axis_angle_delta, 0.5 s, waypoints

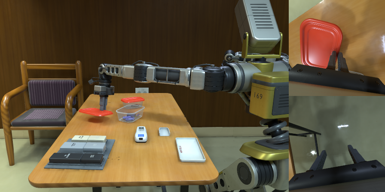R 543 -172 115, 30 -5 -95, -17 -99 0, 69. L 480 602 55, -11 13 -99, 62 -77 -17, 9. Base. Camera -852 790 438, 93 -29 -23, -30 -95 0

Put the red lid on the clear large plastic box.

right position: 0.0 0.0 0.0
left position: -1.3 -2.4 3.2; rotation: -0.18 0.05 -0.98 15.8; gripper: 0.6
